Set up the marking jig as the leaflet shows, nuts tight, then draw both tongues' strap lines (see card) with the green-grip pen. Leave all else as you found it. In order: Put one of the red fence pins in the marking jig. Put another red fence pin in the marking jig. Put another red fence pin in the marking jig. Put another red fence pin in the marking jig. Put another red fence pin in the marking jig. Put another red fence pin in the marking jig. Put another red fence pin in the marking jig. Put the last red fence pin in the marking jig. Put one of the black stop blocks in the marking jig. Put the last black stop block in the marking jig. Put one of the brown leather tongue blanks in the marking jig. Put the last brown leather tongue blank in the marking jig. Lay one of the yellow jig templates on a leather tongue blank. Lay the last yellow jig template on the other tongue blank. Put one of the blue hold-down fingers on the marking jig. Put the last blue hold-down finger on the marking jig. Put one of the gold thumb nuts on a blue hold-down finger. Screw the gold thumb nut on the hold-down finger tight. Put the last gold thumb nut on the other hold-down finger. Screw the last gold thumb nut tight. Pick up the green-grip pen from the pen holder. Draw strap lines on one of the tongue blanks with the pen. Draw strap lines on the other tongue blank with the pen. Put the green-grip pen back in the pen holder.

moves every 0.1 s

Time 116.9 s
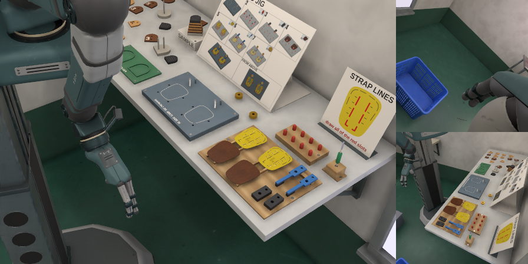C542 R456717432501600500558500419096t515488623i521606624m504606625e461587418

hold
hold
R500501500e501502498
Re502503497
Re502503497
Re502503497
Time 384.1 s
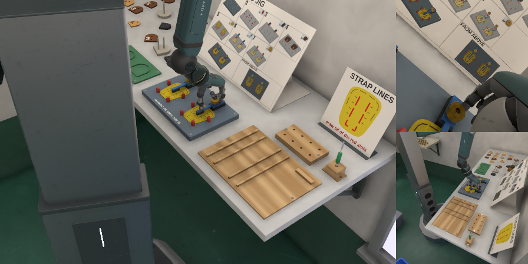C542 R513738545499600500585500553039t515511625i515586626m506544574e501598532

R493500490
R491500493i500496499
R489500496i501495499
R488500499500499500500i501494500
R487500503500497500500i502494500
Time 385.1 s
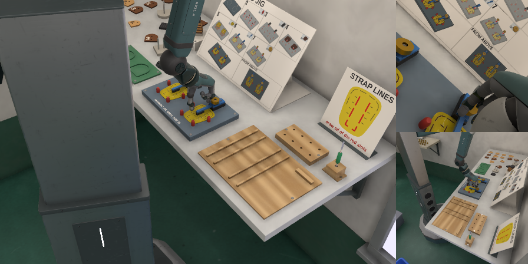C542 R505738546500600500582500557034t515511625i516576625m506544574e498599536

R507500511i500507501
R510500509i499507501
R511500505500501500500i499507501
R511499500500502500500i499505500
R511499496500503500500i499503500
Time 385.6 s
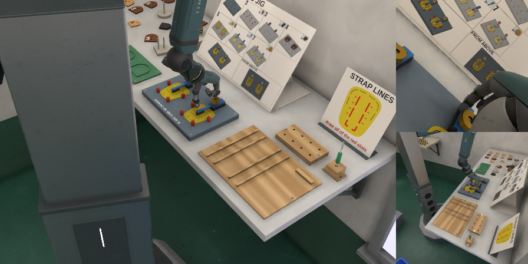C542 R510738549500600500582500558038t515511625i516585626m506544574e498598536

R509500494500503500500i499501499
R505500495i499499499
R502500498i499498500
Ri500497500
hold
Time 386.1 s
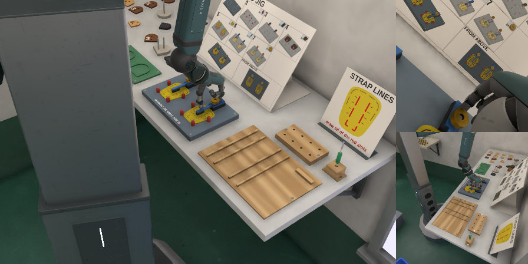C542 R513738548500600500583500556038t515511625i515584626m506544574e500598534

Ri500498500
R504500502500499499500
R507500505499498498500t500499500i500499500
R506500505497494496500t500509499i500491499m500500499
R502500504495490494500t501520497i502481497m500500497
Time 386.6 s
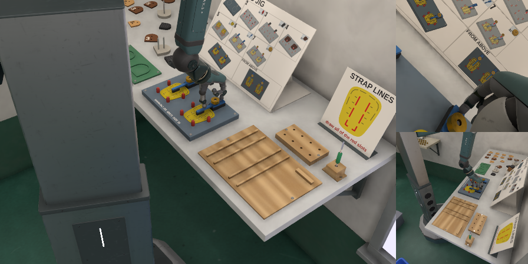C542 R515738549504600497579499561031t515515624i515578625m507544574e499598534

R500500503494487492500t500505500i500495500m499500500
R499500502494486491500t499497501i499504501m500500501
R499500502494486491500i499508501m500500502
R499501502494486491500t500497500i500502500
R500501502493487491500i500499500
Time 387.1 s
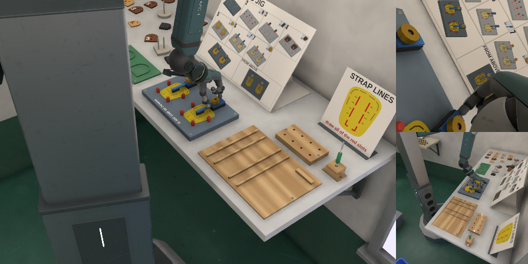C542 R515738550522597489561495579029t515517624i515578625m506544574e498600536

R499501502493487491500t500502500i500499500
R499501502493487491500t500509499i500494499m500500499
R499500502493487491500t500503500i500497500m500500501
R499500501493488491500t501511498i501488498m500500499
R499501501494489492500t500499501i500499501m500500501
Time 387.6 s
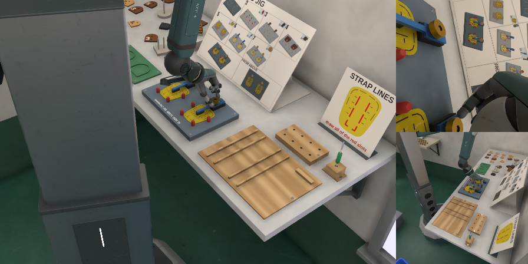C542 R516738550539591485542498591020t515523624i515572625m506544574e497602538

R499501501495491493500t500505500i500495500m500500499
R499501501496493495500t499495501i499504501m500500501
hold
Rt500496500
hold
Rt500513500i500488500
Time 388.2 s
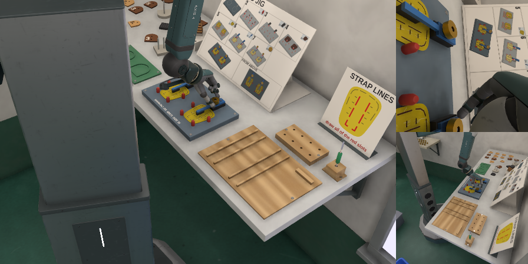C542 R516739551547587484532500595022t515521624i515572625m506544575e496604539

Rt500513500
Rt500506500i500493500
Rt501510497i502492497m500500498
Rt503524491i504478491m500500497
Rt504536483i506467483m500500497
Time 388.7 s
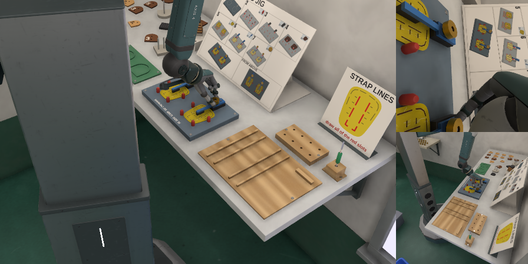C542 R516739551547587484532500595010t515528624i516563625m506544572e496604539

R501499500501502502500t505536484m500500497
R502498500503506506500t505538483i506466483m500500497
R502498500504510509500m500500497
R503498500505512511500i505467483m500500497
R503498500506514511500
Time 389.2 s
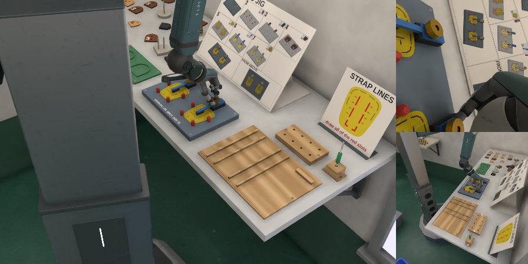C542 R516739551532593484546500589010t512528624i517562625m507544568e497601538

R503498499506514510500t508539482m500500497
R503498499506514510500
R503498499506515509500t510539482i505468484m500500497
R504498498507515508500
R504498498507515508500
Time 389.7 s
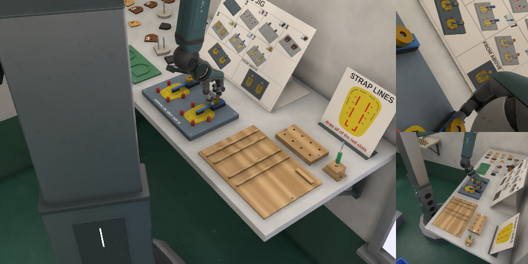C542 R516739551512599490568499573010t511528624i517562625m507544564e498598536

R503498498507515508500t512539482m500501498
R503499498508515507500
R503499497508515506500
R503499497507514505500
R502499498505510504500
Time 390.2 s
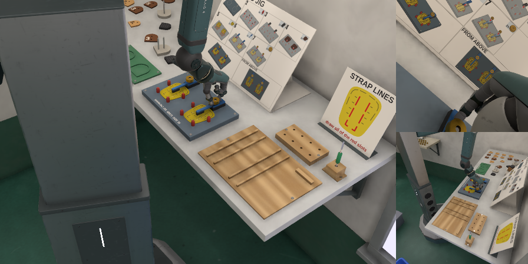C542 R517739551500600501583500555010t510528624i517562625m507545563e499598534

R502499498503505502500t514539482
hold
hold
R501499498503505502500t515539482
R502499497505509503500
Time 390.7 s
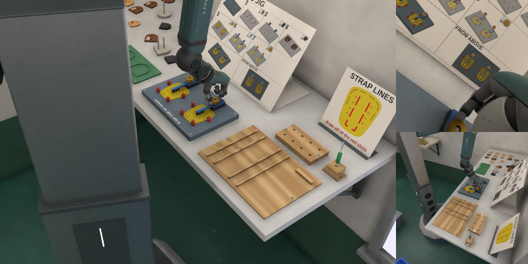C542 R517739551497600506588500548010t510528624i517562625m507545563e500598534

R502499497507512503500t516539481
R502499497508513503500
R501499497508513503500
R501499497509513503500
R502500496508512503500t517539481
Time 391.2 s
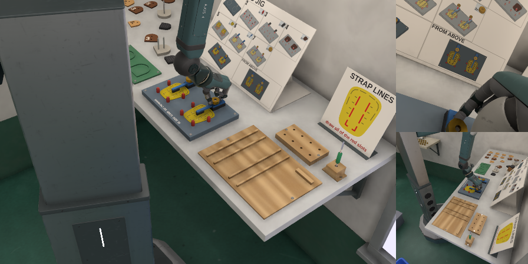C542 R517739550494598520596500530010t509529624i517563625m507545563e501600533

R502500496507510502500
R501500497505507501500
hold
Rt519539481
hold
Rt515530488i503474489
Rt506511498i500491498
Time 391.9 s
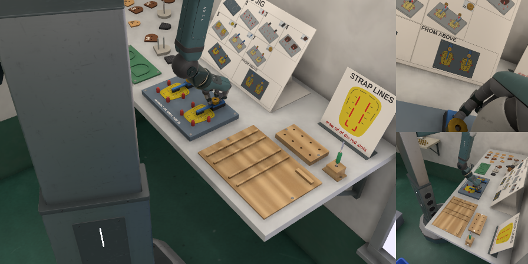C542 R517739550494596527598500521010t509529624i517563625m507545563e501601532

Rt500499500i500501500
Rt500497500i500503500
Rt501495500i500505500
Rt504491500i499510500m500499505
Rt506491500i498508500m500499506
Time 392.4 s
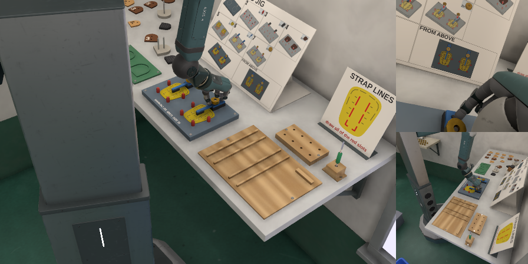C542 R517739550494596527598500520019t510523624i517570626m507545564e501601532

Rt505496500i499503499m500500506
R500498500t503500501i499500500m500500506
R500492500t501502500m500500505
R500485500m500499504
R500482500
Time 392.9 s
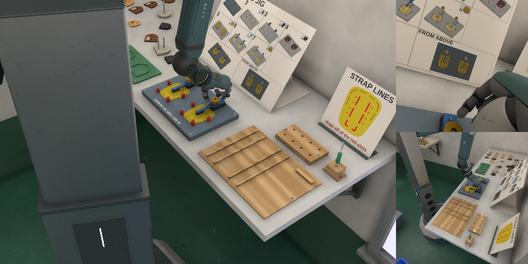C542 R517735550494596527598500520024t515520624i515573626m507544573e501598532

R500484500
R500490500
Rm500500501
hold
hold
Rt500499501i500501500
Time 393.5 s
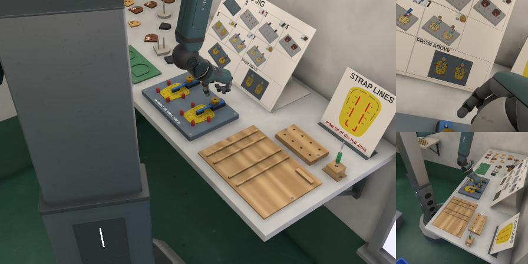C542 R517731550494596527598500520023t515520624i515573626m507543574e501593532

Rt500493502i501509502m499501512
Rt500481502i504518502m498514535
Rt500473499i505526499m499537546
Rt501475497i506523497m501558537
Ri505514497m502544517
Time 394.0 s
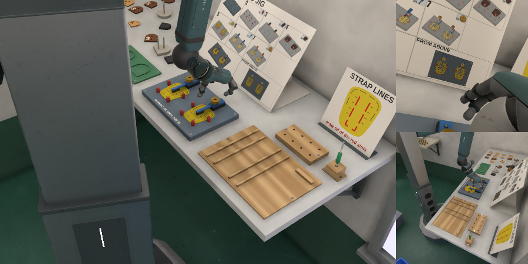C542 R517731550494596527598500520088t515492624i521602625m506587626e501593532

Rt500493498m501527502
Rm500512499
hold
R501500499t500508501i500496501m500494500
R507499494499501500500t500517501i500488501m500488500
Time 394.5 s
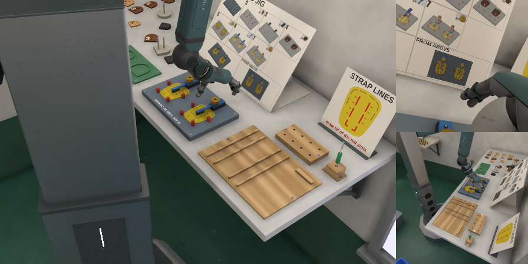C542 R517731550494596527598500520096t515489623i523604625m506604625e501593532

R515497488498503500500t500516501i500487501m500488500
R525494480498504499500t500513500i500489500m500488500
R532492473497505499500t500513500i500490500m500488500
R537491469496506499500t500514500i500490500m500488500
R540491467495506499500t500513500i500490500m500488500
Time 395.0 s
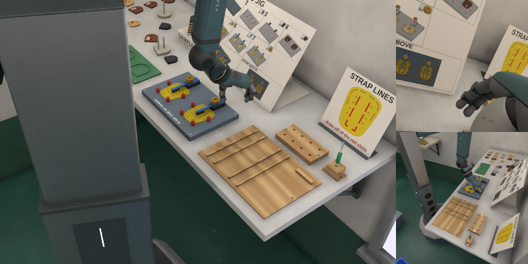C542 R533727537498598522599500511052t515515624i523584626m506582625e506589521

R541491465495505499500t500510500i500490500m500488500
R541491465495504499500t500508500i500489500m500489500
R541491465495504499500t500502500i500489500m500495500
R541491466495504499500t500502500i500493500m500496500
R541490466496503500500i500498500
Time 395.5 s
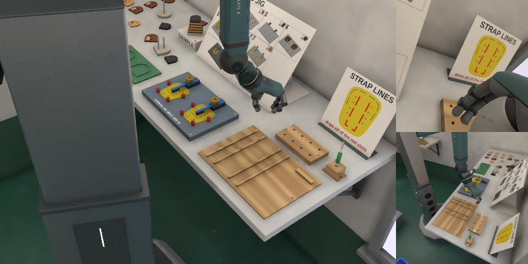C542 R555723519501599514600499503031t515523624i523569626m506569625e511585506

R540491465495503500500t501510498i500496498m500494498
R540491465495502500500t500503499i500497499m500498499
R540491465496502500500t499500500i501500500m500501500
R541491466496502500500t499496501
R541491466495501500500
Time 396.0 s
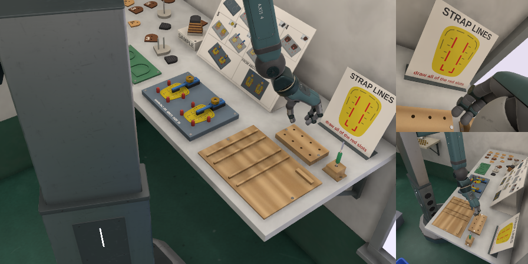C542 R575718503500600506600500500027t515526624i524568625m506568625e513585494

R540491466495500500500
R540491466496501500500
R538495467497502500500
R535498469498503500500
R527500477499503499500
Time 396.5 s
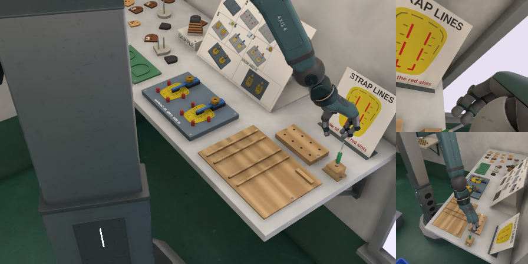C542 R597715485499600500600501497028t515525624i524568625m506568625e514592485

R518500485500502499500
R509500492
R503500495
R501500498
hold
R500500500
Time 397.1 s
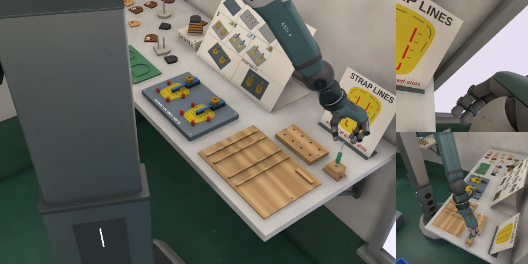C542 R601716482500600500600500495028t515525624i524568625m506568625e514597482

R500500500500500500500
R500501500
R500507500
R500514500501501500500
R499524500
R500531499
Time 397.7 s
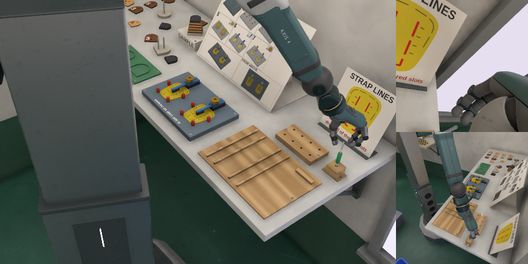C542 R601721482499600501600501494028t515525624i524568625m506568625e514603482

R500534499
R500531500
R499525501
R499518500
R499509500
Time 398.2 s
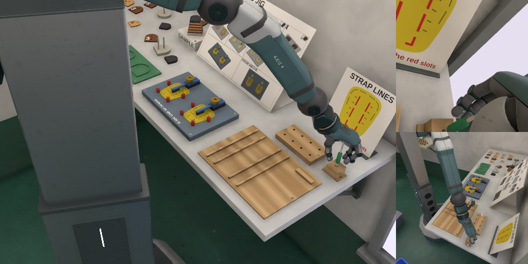C542 R601736482499600500600501494028t515525624i524568625m506568625e511620483

hold
hold
R500500500t500505500i500495500m500496500
hold
Rt500505500i499495500m500496500
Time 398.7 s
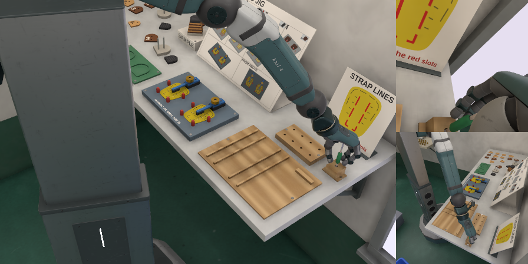C542 R601737482500600500600500494021t515529624i524564625m506565625e511621483

Rt500504500i499495500m500496500
Rt500504500i500495500m500496500
Rt500504500i500495500m500496500
Rt500504500i500495500m500496500
Rt500504500i500494500m500496500
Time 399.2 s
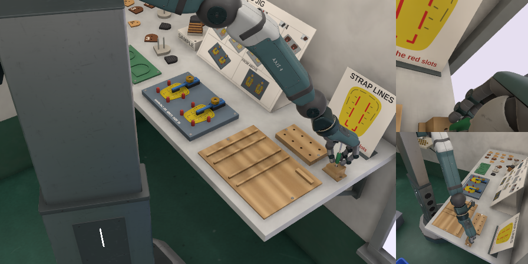C542 R601737482500600500600500494009t515535624i524557626m506559625e511621483

Rt500504500i500494500m500496500
Rt500505500i500494500m500495500
Rt500502499i500498499m500500499
Rt501506498i499497498m500498499
Rt501511496i498496497m500496497
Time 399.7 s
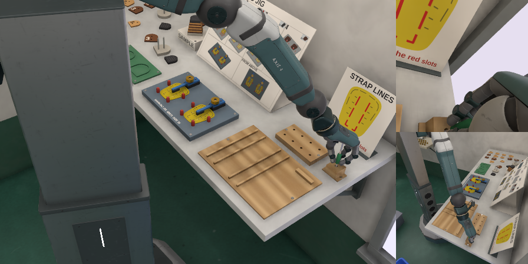C542 R601737482500600500600500494004t515536624i524553626m506558625e511621483

Rt501512496i498495498m500495498
R500499500
R501493500m500494497
R501484500
R500475500
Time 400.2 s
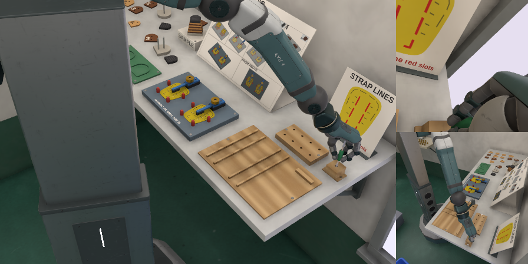C542 R601732482500600500600500494002t515538624i524553625m506557625e512617483

R498470501
R486472509500498500500
R470477520500497501500
R459487528500495501500
R454495532500494501500
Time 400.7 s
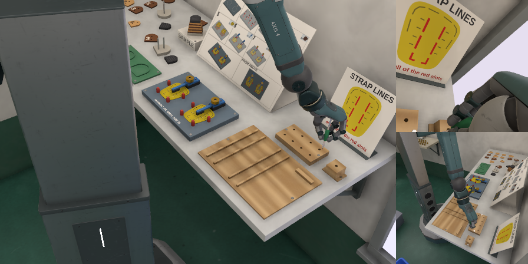C542 R588721490500600500600500500002t515538624i524553625m506557625e514594486

R453500533500494501500
R453501533500494501500
R452501534500493500500
R452501534500493500500
R453501534500492501500
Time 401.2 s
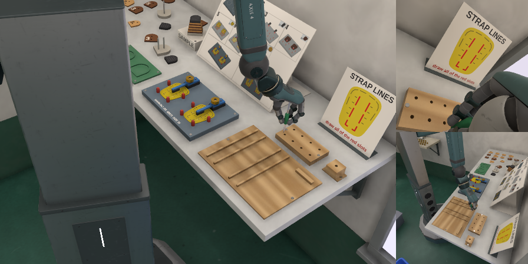C542 R562721507501600500599499512002t515538624i524553625m506557625e512584496

R453501534500492501500
R453500534500491501500
R452500534500490501500
R452500534500490500500
R453500534500489500500
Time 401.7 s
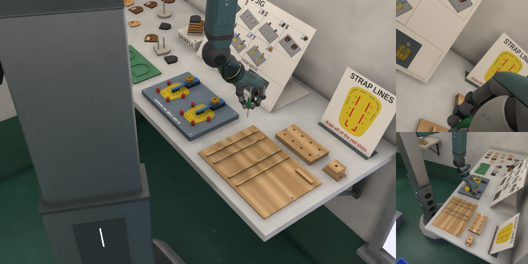C542 R537721524500600500596500530002t515538624i524553625m506557625e509580510

R453501535500488500500
R453501535500488500500
R452500534500487501500
R452500534500486501500
R452500535501486500500
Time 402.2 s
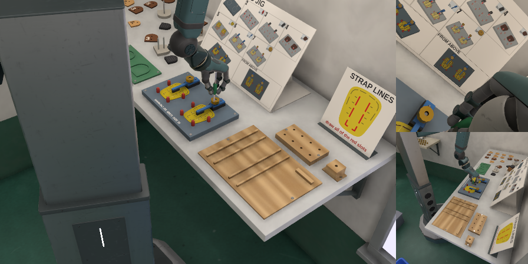C542 R512721541500600500585500552002t515538624i524553625m506557625e502581528

R451500535501485500500
R451500535500484500500
R451501534500483501500
R452501533500483501500
R455502532501484500500
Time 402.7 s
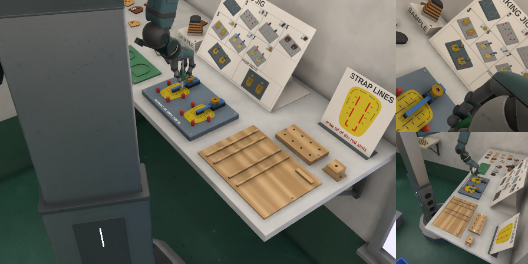C542 R487721558500600500566500575002t515538624i524553625m506557625e486582548

R465510525501488500500
R478520516500492501500
R489524508
R496521503
R498513501501500500500
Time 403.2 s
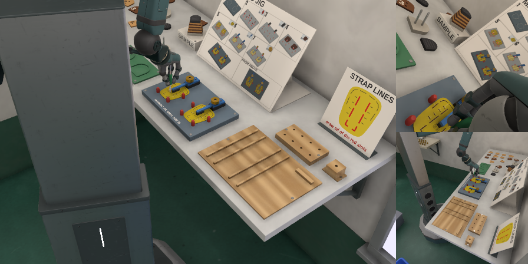C542 R479731564500600500558500581002t515538624i524553625m506557625e478592556

hold
hold
hold
R500501499
R500502498
R500502498
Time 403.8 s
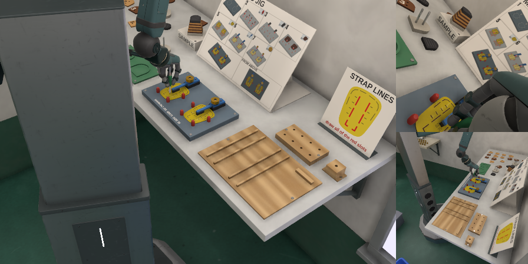C542 R479732564500600500558500581002t515538624i524553625m506557625e478594556

hold
hold
hold
R500502500
R500503500
hold
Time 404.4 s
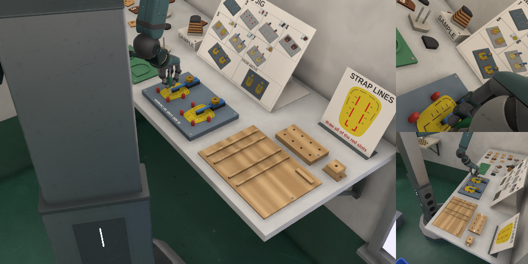C542 R479733563500600500558500581002t515538624i524553625m506557625e478595556

hold
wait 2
R500499500
R500498499
hold
R500501499
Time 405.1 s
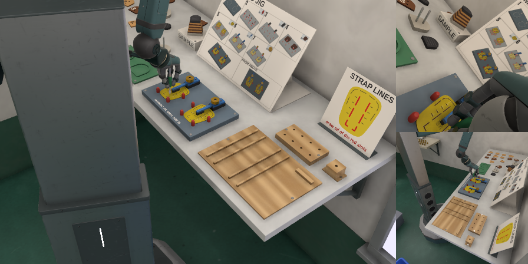C542 R479732563500600500558500581002t515538624i524553625m506557625e478595556

R500503499
hold
hold
hold
R498500499
R496500498500499500500
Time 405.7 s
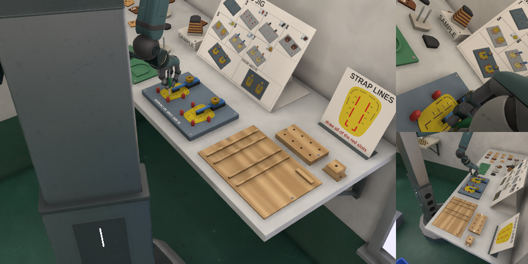C542 R478733563500600500558500581002t515538624i524553625m506557625e478595556

R495500497
R495500496
R496500496
R496500497500499500500
R497500498t502510497i499496499
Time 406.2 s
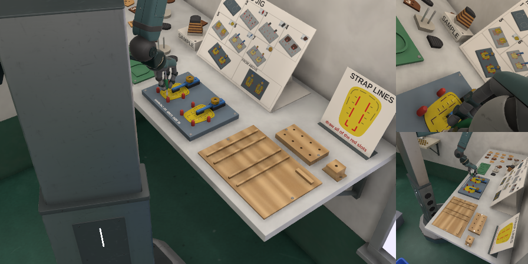C542 R476733561500600500557500582002t515538624i524553625m506557625e478596557

R498500499
R498500501
R498500504500499500500
R499500505
R499500505500499500500
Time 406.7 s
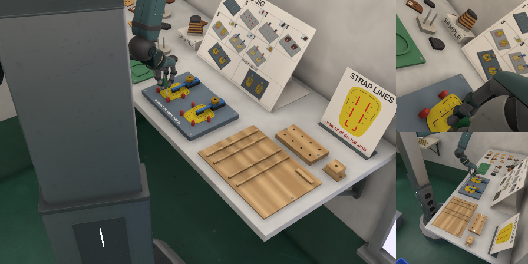C542 R475733562500600500556500583002t516538624i524553626m506557624e477596557

R499500505500499500500
R499500505500499500500
R499500504
hold
R501499499
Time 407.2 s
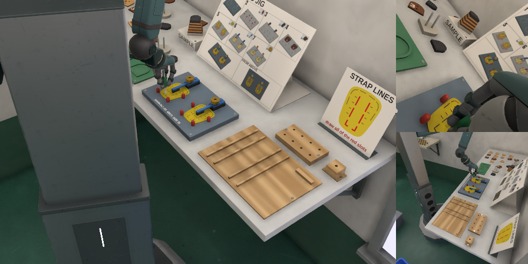C542 R475733564500600500555500583002t516538624i524553626m506557624e476596558

R503498497500501500500
R507497499500502500500
R511497501500502500500
R512499502500502500500
R510500502500502500500t500510496m499495498
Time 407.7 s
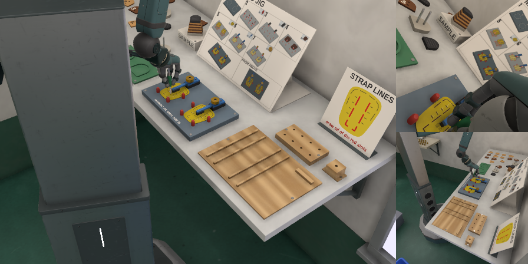C542 R479732564500600500558500581002t516538624i524553626m506557624e478594556

R506500501
R503500500500501500500
R501500500
hold
hold
R499500502
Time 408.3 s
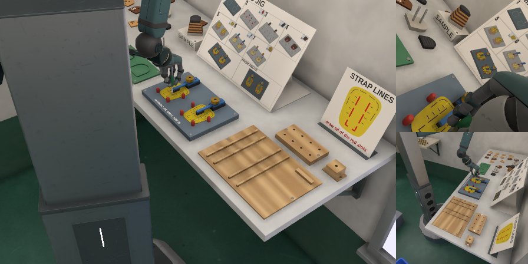C542 R480732564500600500559500581002t516538623i524553626m505557625e479594556

R499501503500499500500
hold
hold
R500501500
R500502500t499509497m500495498
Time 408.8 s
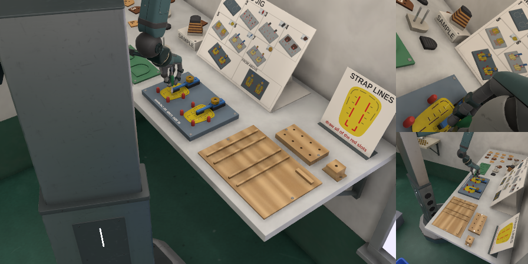C542 R480733565500600500558500581002t515538623i524553626m505557625e479594556

R500502500
hold
hold
hold
R503500502
R506500505500501500500
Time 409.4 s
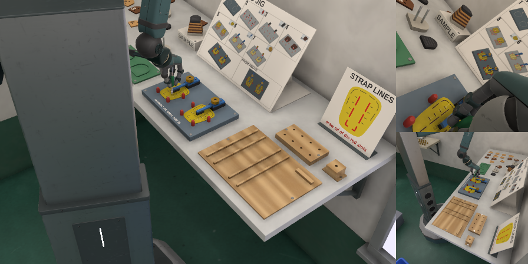C542 R480733565500600500558500581002t515538623i524553626m505557625e479595556

R508500506
R508500506500501500500
R508500505
R508500505500501500500
R506500504
